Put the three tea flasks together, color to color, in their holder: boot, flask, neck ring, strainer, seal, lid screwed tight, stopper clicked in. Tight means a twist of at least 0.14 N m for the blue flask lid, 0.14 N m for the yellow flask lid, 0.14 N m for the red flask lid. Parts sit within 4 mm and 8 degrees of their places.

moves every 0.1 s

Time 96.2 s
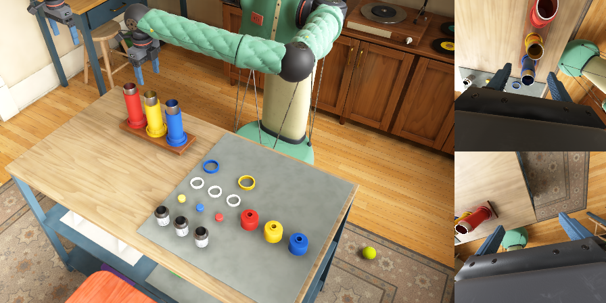C545 R349689593500600500420500560110e374657711 L436697538500600500552500585073e555662501

L541527468e546512482
L540529469e546513484
L540530469e545515486
L540531468e545514488
L539533468e545514490
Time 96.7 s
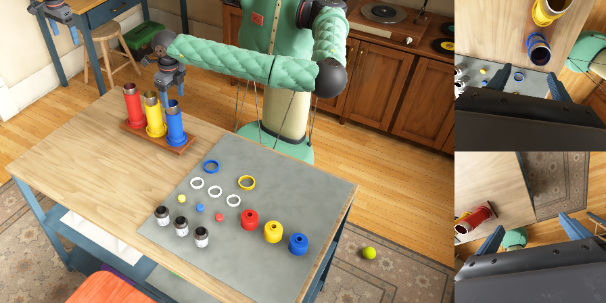C545 R349689594500600500420500560110e373657712 L458712522500600500552500585073e579671494

L540533468e546512492
L539532469
L540531469
L539530469
L540529468e547510499
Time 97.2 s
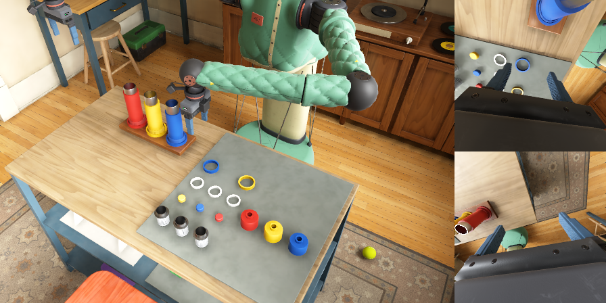C545 R349689594500600500420500560110e374658712 L479727507500600500552500585073e602680491

L541527467e547507501
Re500502507 L542524467e548507503
L544523466e549509504
L545520465e549506505
L545521465e547505507
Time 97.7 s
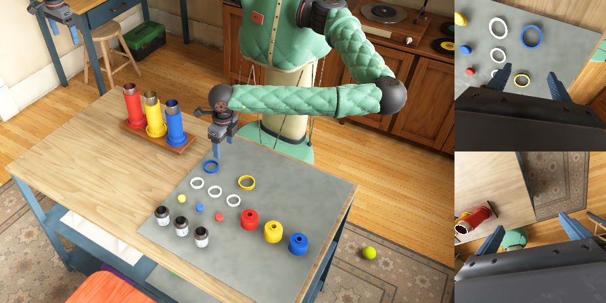C545 R349689594500600500420500560110e373658712 L501739490500600500552500585073e625685493

L541526467e542505508
Re502496507 L536531470
L526534478
L519533485
L510527492
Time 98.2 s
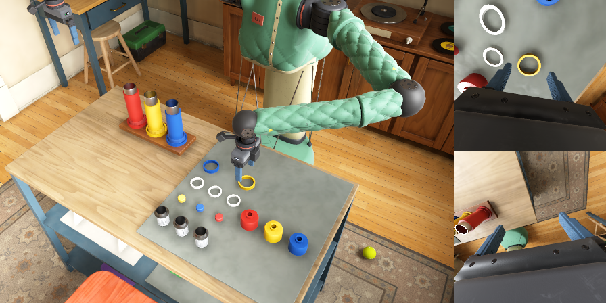C545 R349688594500600500420500560110e373657712 L518754478500600500552500585073e640690496

L504518495
L500511498
L500506499
hold
L500502499
hold
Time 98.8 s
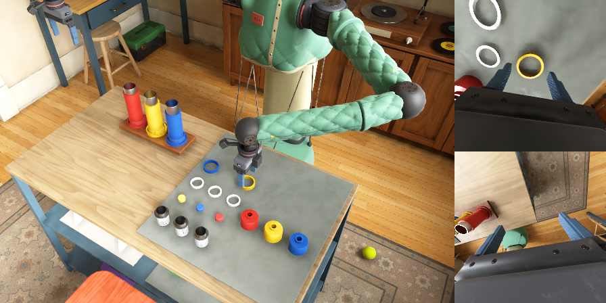C545 R349689593500600500420500560110e373658712 L519758477500600500552500585073e641692496

hold
hold
hold
L499503500
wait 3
L500506498
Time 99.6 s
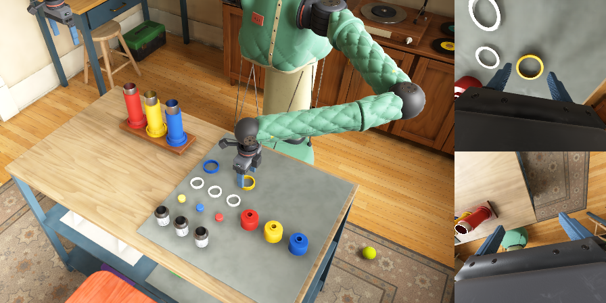C545 R349689593500600500420500560110e374658712 L519759477500600500552500585073e640692496

L500510498
L500515498
L500516498
L500513499
L500508499
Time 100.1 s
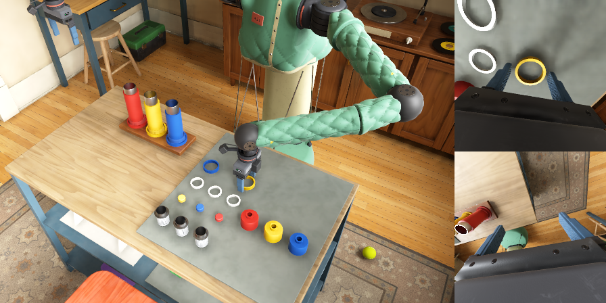C545 R349689593500600500420500560110e374658712 L519764477500600500552500585073e640694496

hold
hold
L500502499500500500477
hold
hold
hold
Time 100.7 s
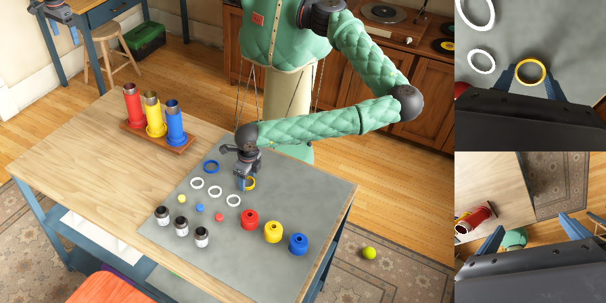C545 R349689593500600500420500560110e373658712 L519765477500600500552500585058e640695496

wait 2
L500501499
L499497499
L498490500
L493480504
L486472509
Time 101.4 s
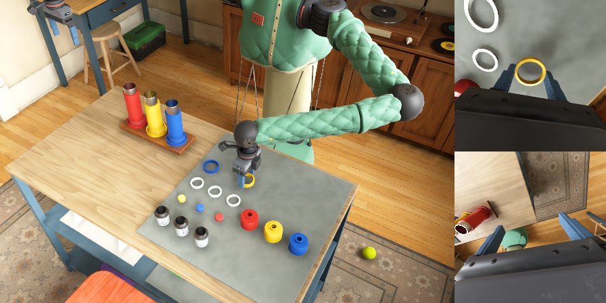C545 R349689593500600500420500560110e373658712 L518760478500600500552500585058e640693496

Re501499507 L476467516e486483496
L470466522e479481494
Re501500508 L465465525
L464468526501500500500
L462466526
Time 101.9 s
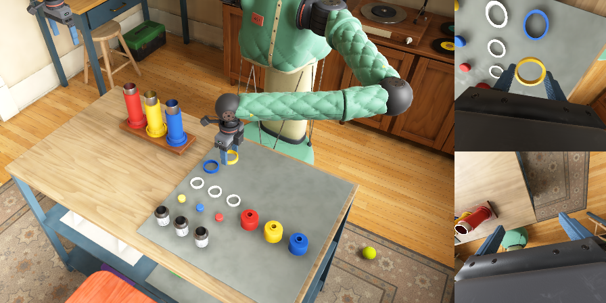C545 R348688593500600500420500560110e373657712 L502741489500600499552500585058e626684493

L465473527
L463470527
L462470528
L462472528
L462473528
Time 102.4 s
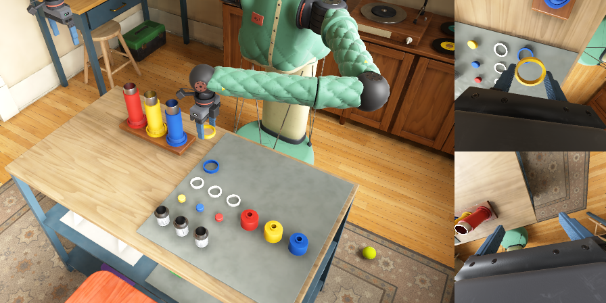C545 R349689593500600500420500560110e373658712 L483725504500600500552500585058e606679491

L461473529e460481502
L460475529e459479504
L461477530e458480506
L460479530e456482508
L459480531
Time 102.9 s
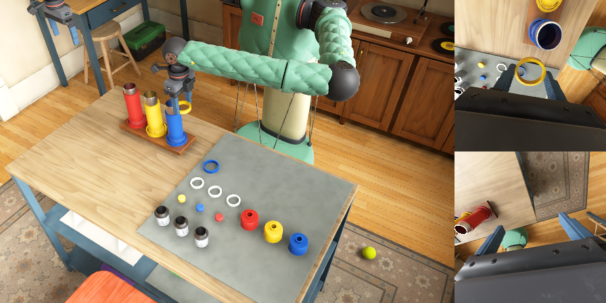C545 R349689594500600500420500560110e373658712 L462711520500600500552500585058e583671493

L459484532
L458490533
L458495533e454488515
L462502531e459490515
L467507527
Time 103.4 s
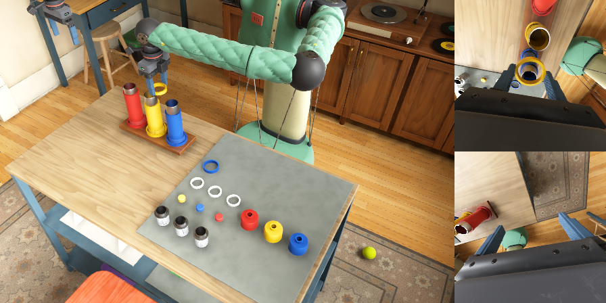C545 R348689593500600500420500560110e374657711 L440706537501600500552500585058e559666499

L475513519
L483514513
L490515507
L494514504
L498511501
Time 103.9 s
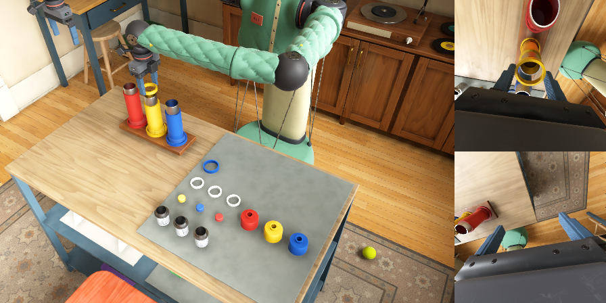C545 R349689593500600500420500560110e374657711 L431712544500600500552500585058e549670503

L499509499
L500507499
L500506498
hold
L500504498
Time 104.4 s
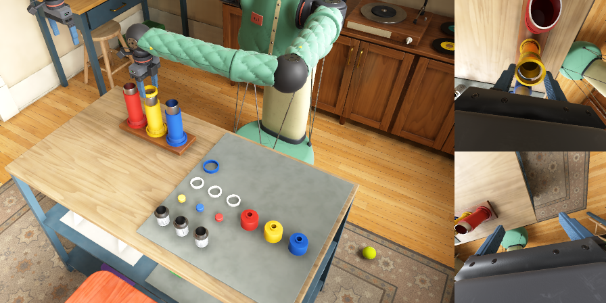C545 R349689594500600500420500560110e374657712 L431715544500600500552500585058e549671503

hold
L500502499
hold
hold
L501503498
L501504498
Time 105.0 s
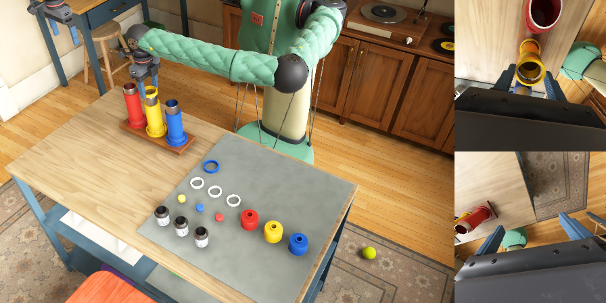C545 R349689594500600500420500560110e374657711 L431716544500600500552500585058e549672502

L500506498
L500507498
L500512499e501497500
L500517499
L500520498
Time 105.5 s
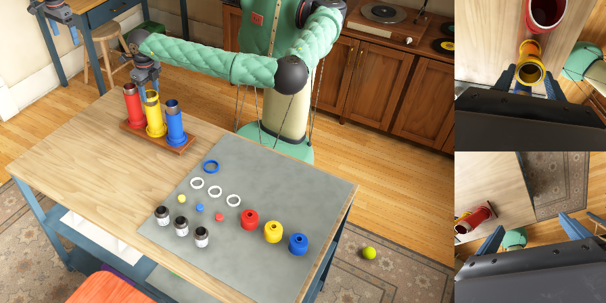C545 R349689594500600500420500560110e374657711 L431721544500600500552500585058e549673502

L500519498
L500514498
L500510499
hold
hold
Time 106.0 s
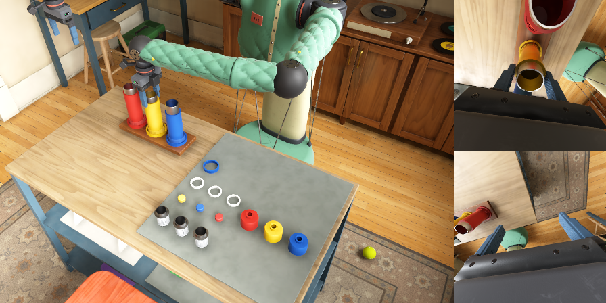C545 R349689594500600500420500560110e374657712 L431725544500600500552500585058e549676502

L500503499500500500512
hold
hold
hold
L501499499
